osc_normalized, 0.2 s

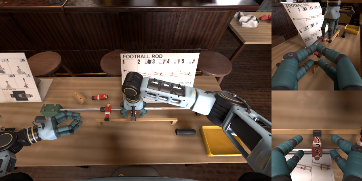R 395 11 126, 0 0 -100, -2 100 0, 57, tips 19 -37 131, 19 37 131, -19 37 131, -19 -37 131. L 336 249 184, 51 -82 -27, -85 -52 0, 0, tips 19 5 131, 19 -6 131, -19 -13 131, -19 10 131. Base. Head 0 54. Camera 125 1 690, 58 0 -81, 0 -100 0

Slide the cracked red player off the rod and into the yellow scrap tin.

[0.000, 0.000, -0.087, 0.000, 0.000, 0.000, 0.34, 0.000, 0.038, -0.003, 0.000, -0.046, -0.006, 0.000, -0.047, -0.003, 0.000, 0.047, -0.006, 0.000, 0.000, 0.000, 0.000, 0.000, 0.000, 1.00, 0.000, 0.000, 0.000, 0.000, 0.000, 0.000, 0.000, 0.000, 0.000, 0.000, 0.000, 0.000, 0.000, 0.000, 0.000, 0.000, 0.000]
